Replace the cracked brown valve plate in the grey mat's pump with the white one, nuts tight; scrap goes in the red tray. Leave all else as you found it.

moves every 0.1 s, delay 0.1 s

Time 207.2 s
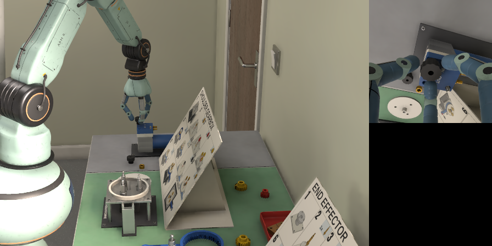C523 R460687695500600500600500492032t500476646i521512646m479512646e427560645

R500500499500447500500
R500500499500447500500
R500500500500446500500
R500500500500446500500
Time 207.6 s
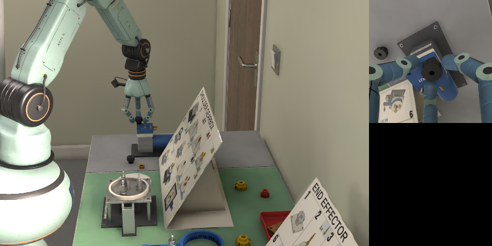C523 R460687694500600500574500568033t500476646i521512646m479512646e427560645

R500500500500447500500
R500500500500447500500
R500500500500448500500t500505500i495498500m504497500
R500500500500446500500t500501500i498499500m501499500
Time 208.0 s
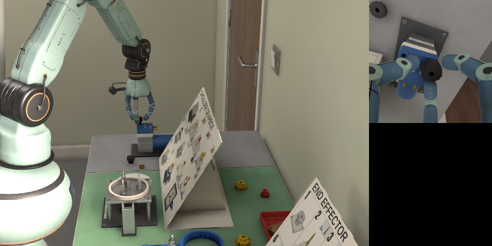C523 R460687694500600500502500600032t500476646i521512646m479512646e427560645

R500500500500450499500t500504499i494497498m506497498
R500500500500470499500t500504500i496498500m504498500
R500500500500490500500t500503501m499501501
Rt500503501i502501501
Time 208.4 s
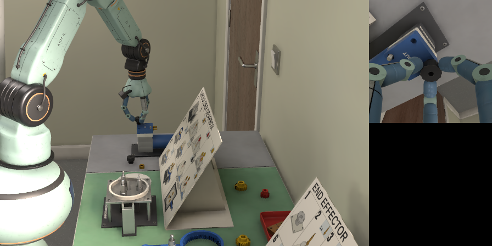C523 R460687694500600500447500585024t500481646i517510646m482510646e427560645

R500500500500505500500t500501499i497498498m504498498
R500500500500526500500t500504497i493495496m509495496
R500500500500548500500t500502498i495497497m506497497
R500500500500557500500t500503499i494497498m506496498
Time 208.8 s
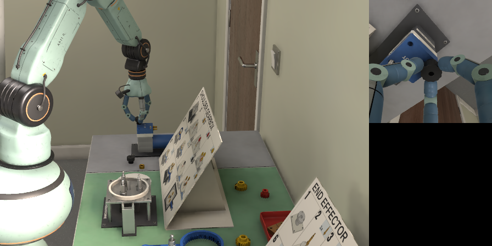C523 R460687694500600500472500596023t500482646i517509646m483510646e427560645

R500500500500559501500t500504498i492497497m506495497
R500500500500558501500t500505498i491497497m507494497
R500500500500558500500t500506497i490496495m508494496
R500500500500559500500t500507497i488495495m509493495
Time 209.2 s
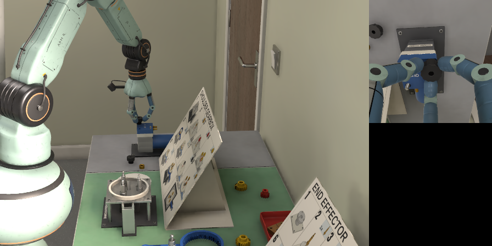C523 R460687695500600500557500582022t500482646i517509646m483510646e427560645

R500500499500559500500i488495494
R500499499500559500500
R500499499500559500500
R500500499500559500500
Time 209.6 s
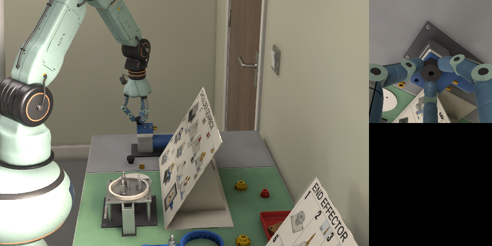C523 R459687695500600500600500507022t500482646i517509646m483510646e427560645

R500500499500559500500
R500499499500559500500
R500499498500559500500
R500500498501559500500
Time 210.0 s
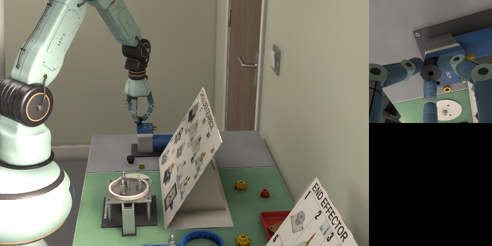C523 R460687695500600500568500426022t500482646i517508646m483509646e427560645

R500500499500559500500
R500499499500558501500
R500500499500555500500
R499500499500534500500
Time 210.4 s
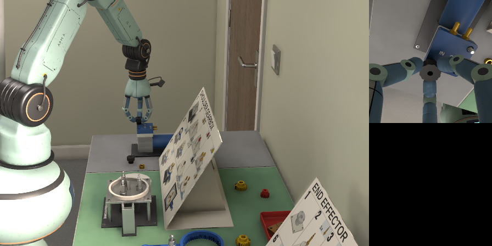C523 R460687695499600500485500401021t500481646i516508645m483508646e427560645

R499499499500511500500
hold
hold
R499500499500500500500t500507497i492497497m507496497
Rt500502499i497499499m502498499
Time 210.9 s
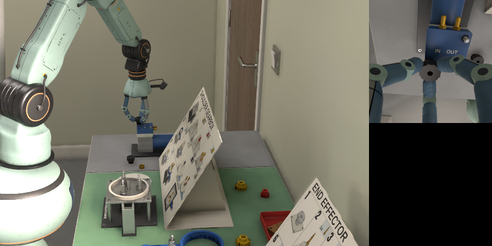C523 R460687695500600501466500406021t500481646i516508645m483508646e427560645

R499499499499501500500t500499500i501501500m499501500
R500500499499497500500t500497500i503502500m497502500
R500500499500477500500
R500500500500456500500
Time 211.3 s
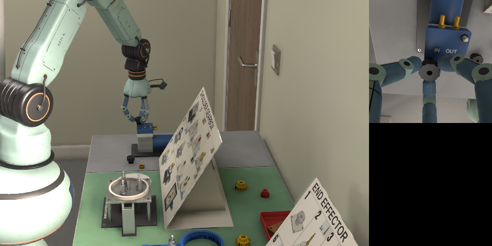C523 R460687694500600500467500406025t500479646i518509646m481509646e427560645

R500500500500447500500
R500500500500446500500
R500499500500445500500
R500499500500445500500
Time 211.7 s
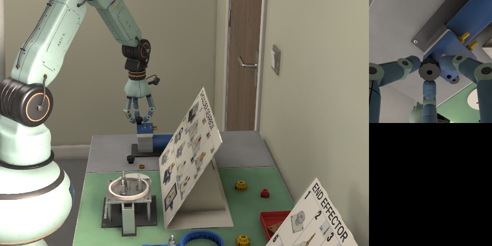C523 R460687694500600500539500408029t500477646i519510646m480510646e427560645

R500500500500445500500t500499500
R500500500500445500500i501501500m500501500
R500500500500445500500
R500500500500445500500
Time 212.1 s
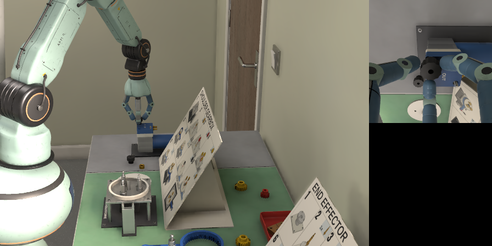C523 R460687694500600500594500467030t500477646i520511646m480510646e427560645

R500500500499445500500i501501501m499501501
R500500500499445500500
R500500500500445500500t500499501
R500500500500446500500
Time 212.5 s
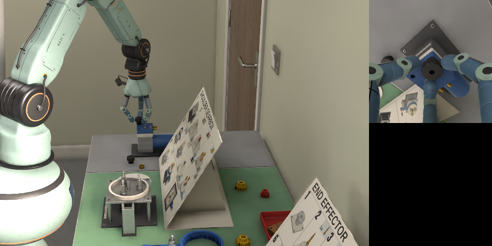C523 R460687694500600499587500549032t500477646i521512646m479512646e427560645

R500500500500445500500t500499500
R500500500500445500500
R500500500500446500500
R500500500499446500500
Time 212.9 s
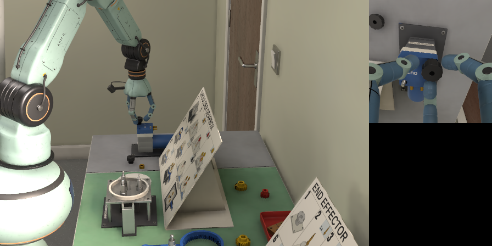C523 R460687694500600500522500597033t500475646i521512647m479512647e427560645

R499500500499445500500
R499500500500444500500
R500499500500445500500
R500499500500445500500
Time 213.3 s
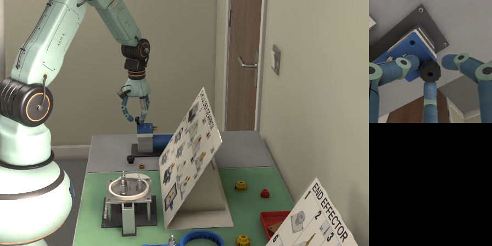C523 R459687694500600499443501582033t500475646i521512647m479512647e427560645

R500500500500445500500
R500500500500445500500
R500500500500445500500
R500500500500445500500t500505500i495498500m505498500
